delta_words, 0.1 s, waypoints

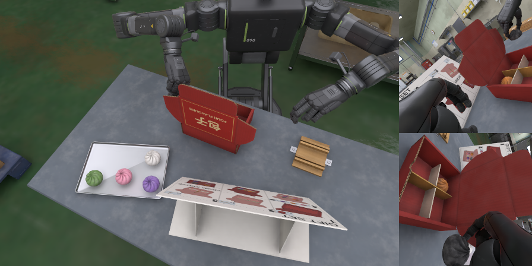R -123 715 596, -37 90 -24, 56 1 -83, 28, tips 15 17 124, 15 73 125, 6 45 62, -11 43 56, -22 42 51. L 281 694 468, -38 91 -17, 83 42 37, 31, tips 15 -24 124, 23 -69 125, 6 -70 125, -10 -40 66, -22 -39 59. Base. Camera 857, -4 85 52, 100 5 0

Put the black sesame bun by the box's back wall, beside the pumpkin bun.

R right 51 down 9 near 26 tipaway 0 close 15t501512499i501488498m500500500r500500500l501499501 L right 0t500500500i500499500m500500500r500500500l500500500 B500500500
